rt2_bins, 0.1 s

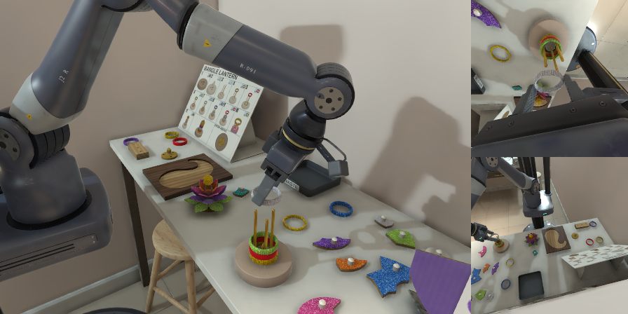R 434 -280 970, -21 36 -91, -87 -50 0, 58. Base. Camera 127 -690 1286, 45 78 -44, 86 -50 0

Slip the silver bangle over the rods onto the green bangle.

0 126 124 127 128 128 128 134 128 128 128
